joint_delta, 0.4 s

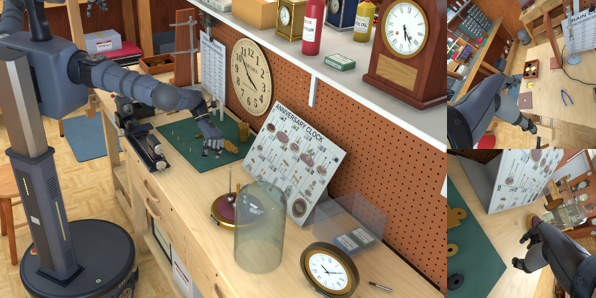R joints 87 100 -115 114 49 -95 116, 243 -600 85, -27 0 -96, -16 -99 4, 23, tips 15 21 125, 15 73 126, 7 44 74, -10 40 66, -22 39 60. L joints 109 43 -72 102 78 -98 56, 540 175 457, 0 0 -100, -100 0 0, 96, tips 15 12 123, 21 -106 124, 4 -106 125, -13 -107 122, -28 -104 102. Torso joints 719. Base. Camera -1114 -1381 1111, 74 40 -54, 48 -88 0

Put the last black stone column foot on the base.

R508413506534558481747501t500500500i500500500m500500500r500500500l500500500 B500500500
